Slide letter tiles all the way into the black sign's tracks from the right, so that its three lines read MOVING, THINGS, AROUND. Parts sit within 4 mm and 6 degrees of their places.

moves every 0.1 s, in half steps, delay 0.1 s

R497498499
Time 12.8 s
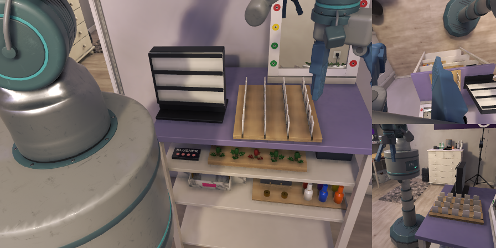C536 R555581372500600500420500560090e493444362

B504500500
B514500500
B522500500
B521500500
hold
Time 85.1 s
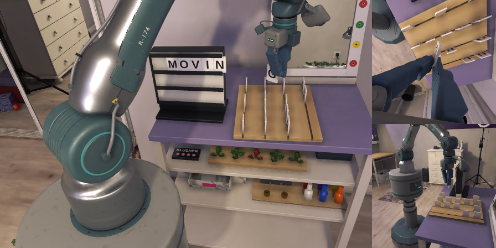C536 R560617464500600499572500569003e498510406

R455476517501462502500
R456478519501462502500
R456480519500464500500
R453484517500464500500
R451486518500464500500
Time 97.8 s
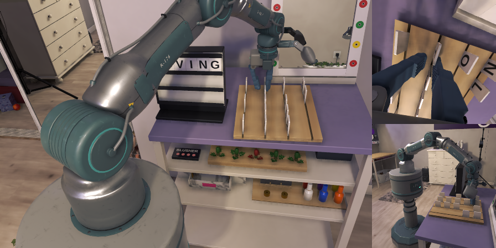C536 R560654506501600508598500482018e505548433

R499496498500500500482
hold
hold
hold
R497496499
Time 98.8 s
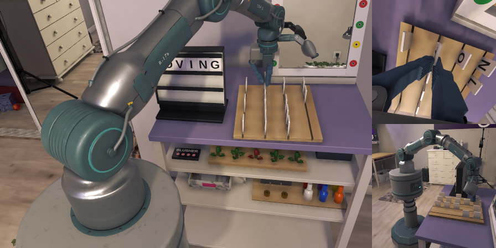C536 R560648506502600508599500483003e504545432

R497448490498468501500
R494460483500464500500
R493462477500464500500
R489466472500464500500
R488470470500464500500
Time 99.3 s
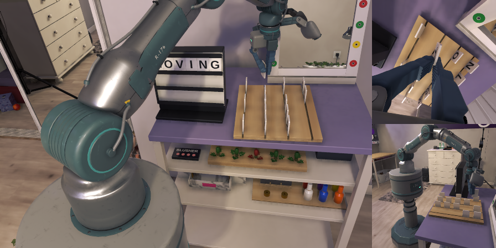C536 R559634503499600508599499514003e503536428

R486472469501464502500
R485474467501464502500
R484478465500464500500
R484480463500464500500
R481484462500464500500
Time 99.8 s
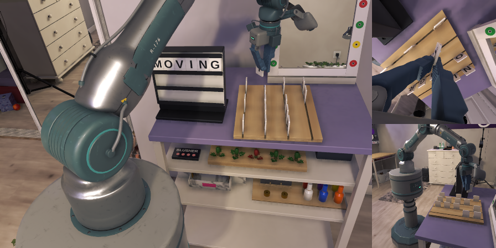C536 R556628494497600507589500546003e501527423

R479486463498464501500
R478488463498464501500
R478490465500464500500
R476492464500464500500
R474492464500464500500
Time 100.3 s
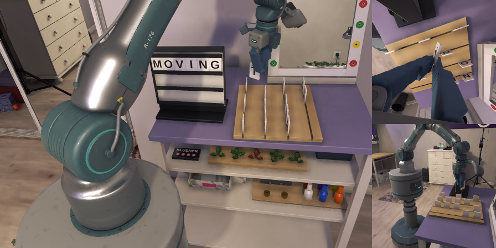C536 R551625485495600506568500573003e498519417

R471496467501464502500
R469496470501464502500
R468498473498462501500
R463500476498464501500
R454504481500470500500
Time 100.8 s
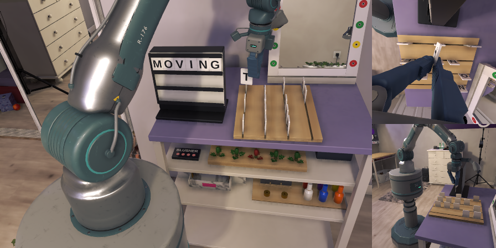C536 R543625477493600503540500592003e494512413

R447506486500476500500
R454506494500486500500
R468504500
hold
R496498499
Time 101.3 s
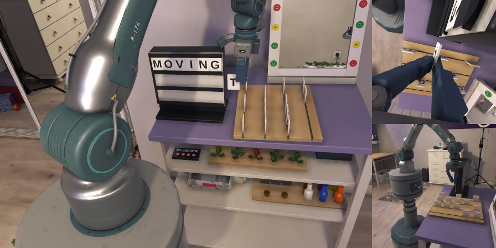C536 R533627475493600502526500597003e488508412

hold
hold
R497498499
R494496502502498499500
R490496503
R488496502
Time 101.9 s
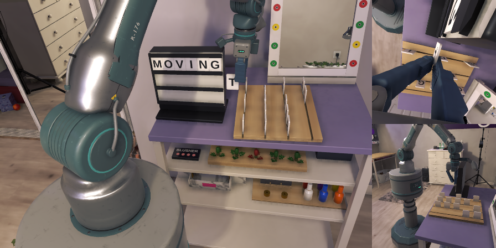C536 R532627476492600502525500597003e488508412

R488498502
R488498502
R488496502
R488496502
R488498502
